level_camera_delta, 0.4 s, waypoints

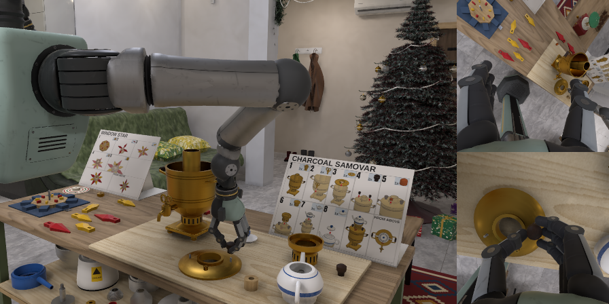R 10 454 1030, 6 99 15, 95 -1 -32, 22, tips 0 -18 144, 23 13 145, 0 22 147, -23 13 145. L -561 6 1259, 29 90 32, 95 -30 -1, 126, tips 0 76 145, 23 -74 147, 0 -74 147, -23 -74 147. Base. Camera 536, 0 19 98, 100 -1 0

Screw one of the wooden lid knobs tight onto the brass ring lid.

R500513502501500499485t500507498i500501500m500487496r500501500 B500500500
